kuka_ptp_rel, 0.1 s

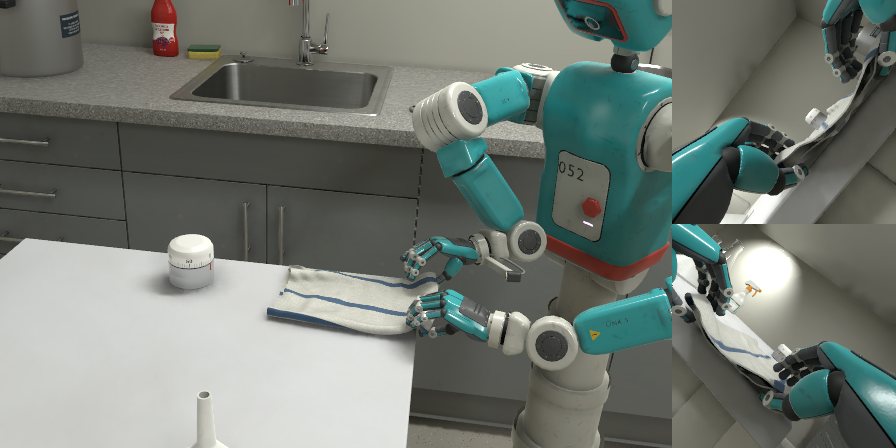R joints 101 -5 -143 116 -148 116 -11, 353 -45 939, 71 -14 -69, 61 -37 71, 18, tips 10 16 82, 14 45 83, 3 44 83, -8 44 80, -18 59 72. L joints 67 42 -95 81 44 29 25, 425 32 939, 44 -67 -59, -32 50 -81, 16, tips 10 -17 82, 14 -45 83, 3 -42 83, -8 -42 80, -18 -41 72. Torso joints 381. Camera 996 592 1452, -55 -71 -43, -80 60 4

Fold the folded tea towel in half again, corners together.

R: PTP_REL {A1 -0.13, A2 -0.07, A3 -0.08, A4 -0.08, A5 -0.01, A6 0.04, A7 0.08}
R: GRIP(9.2)
R: SET_thumb({thumb_x 0.0, thumb_y 1.2, thumb_z 0.0})
R: SET_index({index_x 0.0, index_y -2.8, index_z 0.0})
R: SET_middle({middle_x 0.0, middle_y -2.6, middle_z 0.0})
R: SET_ring({ring_x 0.0, ring_y -1.6, ring_z 0.0})
L: PTP_REL {A1 -0.15, A2 0.16, A3 0.04, A4 0.14, A5 -0.01, A6 0.06, A7 -0.12}
L: GRIP(6.4)
L: SET_thumb({thumb_x 0.0, thumb_y -1.4, thumb_z 0.0})
L: SET_index({index_x 0.0, index_y 2.0, index_z 0.1})
L: SET_middle({middle_x 0.0, middle_y 1.6, middle_z 0.0})
L: SET_ring({ring_x 0.0, ring_y 1.6, ring_z 0.0})
L: SET_little({little_x -0.1, little_y 1.6, little_z 0.0})
